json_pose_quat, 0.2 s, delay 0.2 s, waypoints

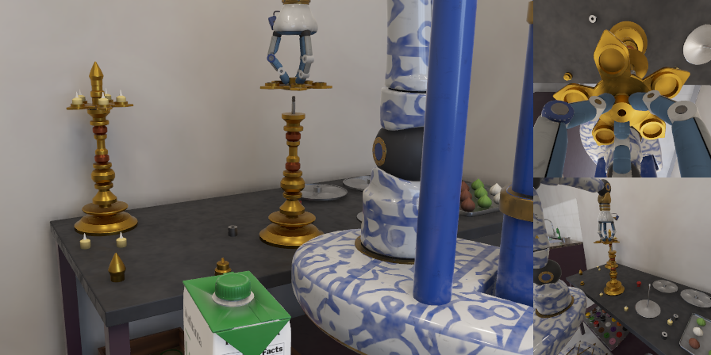R 380 -115 366, 0 1 -100, -77 -64 0, 19, tips 0 -17 146, 15 8 145, -16 9 146. Base. Camera -339 850 443, 62 -75 -24, -77 -64 0
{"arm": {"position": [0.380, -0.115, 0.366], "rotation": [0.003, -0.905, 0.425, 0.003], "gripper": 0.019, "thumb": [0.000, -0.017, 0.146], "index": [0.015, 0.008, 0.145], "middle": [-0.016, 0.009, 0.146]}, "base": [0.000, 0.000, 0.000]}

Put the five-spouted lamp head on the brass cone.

{"arm": {"position": [0.394, -0.133, 0.362], "rotation": [0.003, -0.905, 0.425, 0.002], "gripper": 0.005, "thumb": [0.000, 0.000, 0.137], "index": [-0.005, -0.005, 0.133], "middle": [0.005, -0.005, 0.133]}}
